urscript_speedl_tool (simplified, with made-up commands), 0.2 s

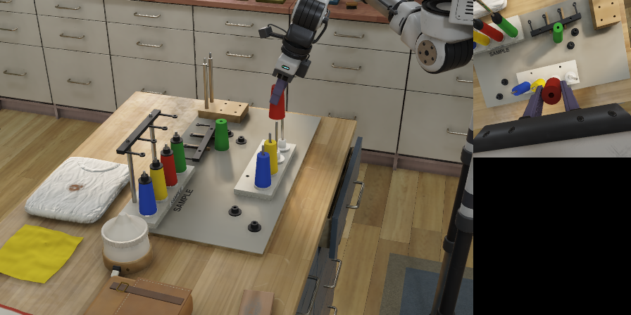R 91 686 1405, -29 95 10, 31 0 95, 33. Base. Camera 897, -1 52 85, 100 1 0

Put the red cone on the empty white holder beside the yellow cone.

speedl(in_tool([-0.012, 0.000, 0.038, 0.00, 0.00, 0.00]), a=5)
rq_move(192)
set_base([0.000, 0.000, 0.00])
